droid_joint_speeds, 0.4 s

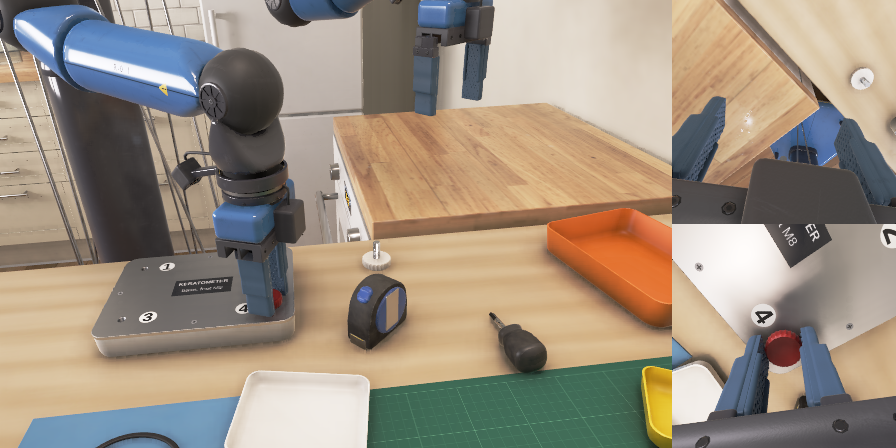R joints -15 31 54 0 -85 -16, 593 -78 50, 0 0 -100, -51 86 0, 29. L joints 3 29 86 0 -115 -3, 589 246 206, 0 0 -100, 0 -100 0, 94. Torso joints 817. Base. Camera 983 -314 371, -67 58 -47, 67 74 -4

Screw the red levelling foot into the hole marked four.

[0.00, 0.00, 0.00, 0.00, 0.00, 2.09, 0.75, 0.00, 0.00, 0.00, 0.00, 0.00, 0.00, 0.00, 0.000, 0.000, 0.000, 0.000]
